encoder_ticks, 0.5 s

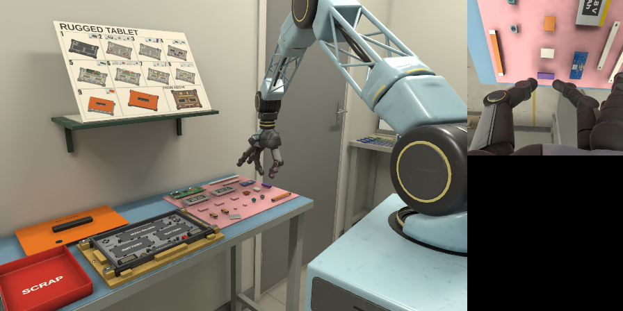R joints 28 48 -5 83 4 50 -30, 719 -404 77, -1 0 -100, 100 -8 -1, 28, tips 0 -27 176, 30 125 157, 0 25 178, -30 125 157. Torso joints 479. Base. Camera -9 570 461, 66 -71 -25, -73 -68 0
2371,2592,1994,2994,2098,2613,1706,28,0,-27,176,30,125,157,0,25,178,-30,125,157,479,0,0,2048

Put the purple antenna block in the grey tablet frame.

2372,2597,1992,2992,2100,2606,1711,29,0,-27,176,30,125,157,0,25,178,-30,124,157,479,0,0,2048
